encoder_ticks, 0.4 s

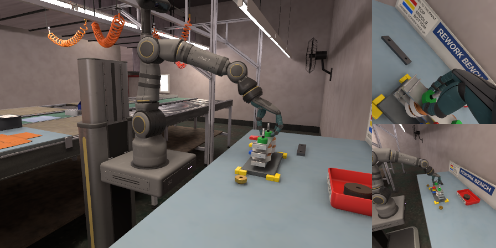R joints 8 -4 17 114 -7 33 14, 482 66 94, 0 0 -100, 100 0 0, 20, tips 12 21 104, 18 54 106, 4 53 106. Torso joints 425. Base. Camera 582 -698 258, -45 87 -19, 89 46 0
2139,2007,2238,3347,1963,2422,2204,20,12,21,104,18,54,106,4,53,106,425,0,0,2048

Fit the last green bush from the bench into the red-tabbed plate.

2139,2007,2239,3350,1962,2419,2206,20,12,20,104,18,54,106,3,53,106,425,0,0,2048
